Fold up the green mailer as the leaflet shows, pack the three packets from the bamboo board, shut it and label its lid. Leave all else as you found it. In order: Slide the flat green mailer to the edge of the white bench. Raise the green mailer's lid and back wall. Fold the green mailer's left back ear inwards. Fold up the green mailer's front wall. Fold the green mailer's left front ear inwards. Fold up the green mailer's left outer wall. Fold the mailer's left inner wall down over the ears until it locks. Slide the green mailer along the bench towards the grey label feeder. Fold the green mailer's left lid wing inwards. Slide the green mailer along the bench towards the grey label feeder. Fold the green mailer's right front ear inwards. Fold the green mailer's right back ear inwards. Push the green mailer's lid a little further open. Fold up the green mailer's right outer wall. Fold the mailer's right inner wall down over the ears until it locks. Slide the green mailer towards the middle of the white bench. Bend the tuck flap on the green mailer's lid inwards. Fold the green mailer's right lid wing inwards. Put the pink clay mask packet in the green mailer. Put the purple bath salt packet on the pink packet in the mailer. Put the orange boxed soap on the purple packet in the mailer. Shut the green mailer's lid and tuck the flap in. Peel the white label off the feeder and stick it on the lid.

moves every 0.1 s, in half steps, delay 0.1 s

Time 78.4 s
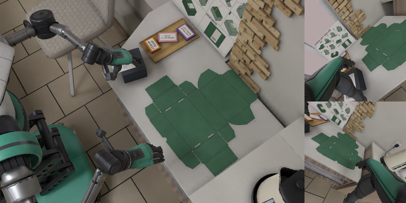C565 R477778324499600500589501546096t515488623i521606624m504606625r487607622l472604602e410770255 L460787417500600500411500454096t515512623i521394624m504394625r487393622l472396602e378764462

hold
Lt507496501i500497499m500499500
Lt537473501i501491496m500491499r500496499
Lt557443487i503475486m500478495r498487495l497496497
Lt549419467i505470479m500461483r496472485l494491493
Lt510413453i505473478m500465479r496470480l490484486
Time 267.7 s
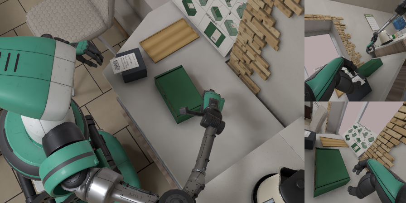C565 R537795381490597522533483593044t515517625i524576626m506576625r490540566l479539560e503728275 L426795433567569473428569499022t515472624i523434626m506434625r490460566l479461559e312751408

hold
hold
hold
hold
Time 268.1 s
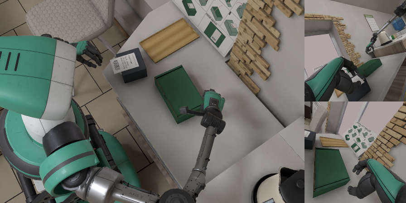C565 R537795381490597522533483593044t515517625i524576626m506576625r490540566l479539560e503728275 L426795433566569471428569499022t515472624i523434626m506434625r490460566l479461559e312751407

R498498498 L498498498
hold
L500498500
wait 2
L509540511510500479500t500498500i500502500m500502500e525580469
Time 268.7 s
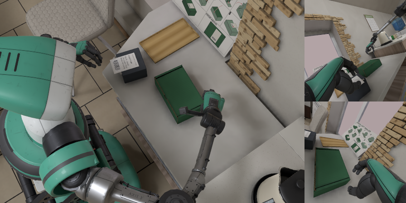C565 R537794381490597522533483593044t515517625i524576626m506576625r490540566l479539560e503728275 L426795433566569471428569499022t515472624i523434626m506434625r490460566l479461559e312751407

L522578520520500460500t500495499i500503499e554638458
L536576518519502458500t500499500i500502500e562626477
L540550516514502468500
L540528514508500481500e538550520
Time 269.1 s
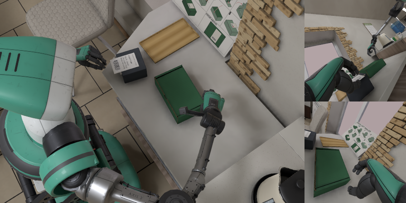C565 R537794381490597522533483593044t515517625i524576626m506576625r490540566l479539560e503728275 L431806436580555478445583508017t515469624i523437625m506436625r490460566l479461559e321772401

L538512512503500492500
L533502510502500496500
L529500511502500498500t500498500i500504500m500503500
L519500506t500495500i500506500m500505500
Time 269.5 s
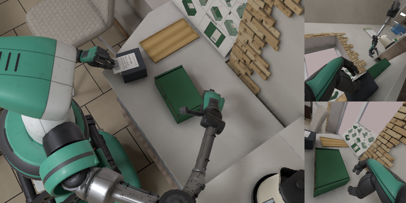C565 R537794381490597522533483593044t515517625i524576626m506576625r490540566l479539560e503728275 L439810439586547479454588511018t515470624i523437626m506436625r490460566l479461559e328781406

Li500506500m500505500
Lt500495500i500506500m500505500
Lt500495500i500506500m500505500
Li500507499m500505500
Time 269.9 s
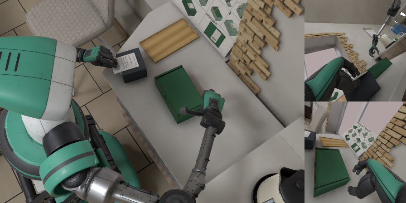C565 R537794381490597522533483593044t515517625i524576626m506576625r490540566l479539560e503728275 L442810440586547479454588511007t515465624i524443626m506442625r490460566l479461559e329782407

Lt500495500m500505500
Lt500497499i500503499m500501499
Lt501491497i498505498m500502498r500500498l500500499
Lt502485494i497508497m499505497r500500497l501500497
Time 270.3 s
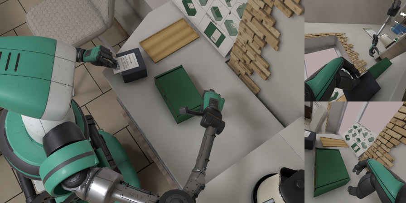C565 R537794381490597522533483593044t515517625i524576626m506576625r490540566l479539560e503728275 L442810440586547480454588511000t515462625i524447626m506447625r490460566l479461559e329782407

Lt502485494i497510496m499506497
Lt502486494i498511496m499507497r500500497l501499497
Lr500500497
Lm500506497r500500497l500500498
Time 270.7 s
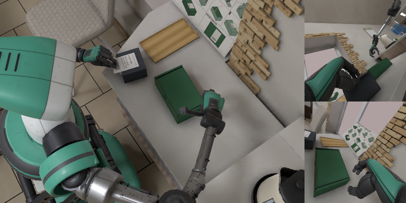C565 R537794381490597522533483593044t515517625i524576626m506576625r490540566l479539560e503728275 L442810440586547479454588511000t515459624i524448626m506448624r490460562l479460556e329782407

Lr500500497l500500498
L496502500
L488500497t501484494r500499497l500499498
L475498493
L458490487502500498500
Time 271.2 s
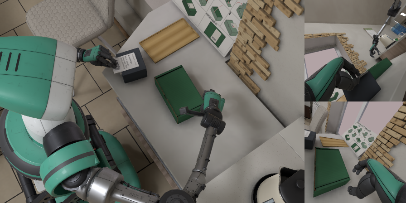C565 R537795381489597522533483593044t515517625i524576626m506576625r490540566l479539560e503728274 L441810440586547479455588511000t515460624i525448626m506448624r491459558l479459553e329782407

L448482484503500492500t501486495i497509496r499499499l500499498
L446472482505500489500
L446464482505500489500
L439454479503502490500t502486495m499507497r500499499
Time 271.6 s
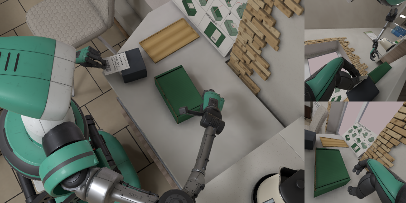C565 R537794381490597522533483593044t515517625i524576626m506576625r490540566l479539560e503728275 L430805436589543481459590513000t514459624i524450625m506447624r490458557l478458551e325777400

L437448477501500490500
L459446475497498488500
L492448469492498487500
L536462460488498487500
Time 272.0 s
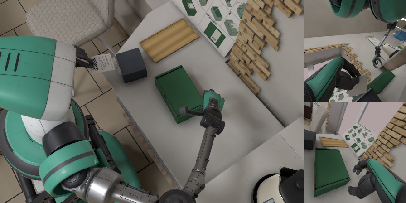C565 R537794381490597522533483593044t515517625i524576626m506576625r490540566l479539560e503728275 L420793431592536482466593513000t514460624i524450625m506448625r490458556l478458551e320768389

L571476452487498491500
L585484450489498493500e511522509
L587490450489498495500e512526517
L587492450490498497500e525538511
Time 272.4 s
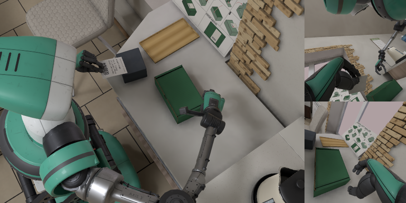C565 R537795381490597522533483593044t515517625i524576626m506576625r490540566l479539560e503728275 L435788421594528481472596504000t514460624i524450625m506448625r490458556l478458551e322771387

L589494452492498497500
L591494453494498497500
L591494453494498497500e544552519
L592496455492498499500e549552525
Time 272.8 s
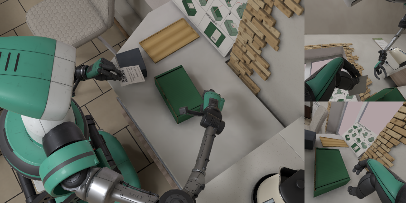C565 R537794381490597522533483593044t515517625i524576626m506576625r490540566l479539560e503728275 L454787411595524481475597498000t514460624i524450625m506448625r490458556l478458551e329781389

L592498459492498499500e559554519
L594500463492498497500e567556521
R500498500 L595498465492498497500e573552524
L595500471492498499500e581548519
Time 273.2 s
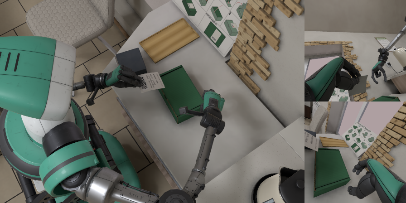C565 R537794381490597522533483593044t515517625i524576626m506576625r490540566l479539560e503728275 L475786402596520481478597491000t514460624i524450625m506448625r490458556l478458551e341792393

L596502477494498497500t503486495m500507496r500499500e587542504
L591506488498498496500
L586508496502498496500
L583510503504500496500
